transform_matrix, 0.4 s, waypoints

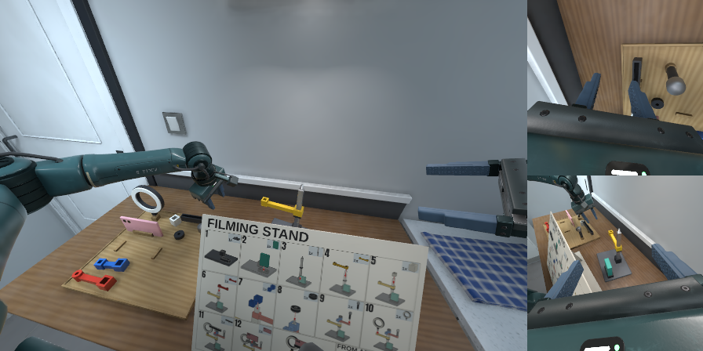R 417 -207 351, 47 80 -37, 88 -42 21, 110. L 539 283 139, 33 5 -94, -91 27 -30, 46. Base. Camera 117 20 529, 83 19 -53, 22 -97 0
right matrix: -0.011 0.882 0.471 0.417 0.429 -0.421 0.799 -0.207 0.903 0.211 -0.374 0.351; gripper: 0.110
left matrix: -0.239 -0.914 0.328 0.539 -0.962 0.269 0.047 0.283 -0.131 -0.304 -0.944 0.139; gripper: 0.046
base: 0.000 0.000 0.000

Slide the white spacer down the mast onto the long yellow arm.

left matrix: -0.254 -0.961 0.109 0.517 -0.920 0.275 0.280 0.423 -0.299 -0.029 -0.954 0.103
